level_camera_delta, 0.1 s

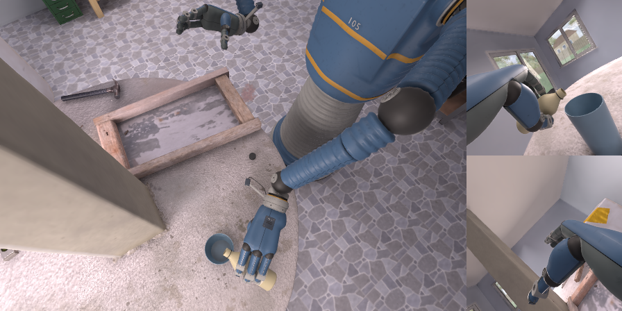R -123 661 834, -29 -17 -94, -88 -34 33, 154, tips 26 -17 196, 37 167 199, 7 168 200, -22 168 194. L 30 930 13, -27 76 -59, 25 65 72, 58, tips 27 -31 198, 37 -114 200, 7 -115 200, -22 -111 193. Camera 1100, -1 91 42, 100 1 0

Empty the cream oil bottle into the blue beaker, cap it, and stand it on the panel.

R500500500500500500500t500500500 L499496501495500491486t501470494i500517496m501509497r500502500
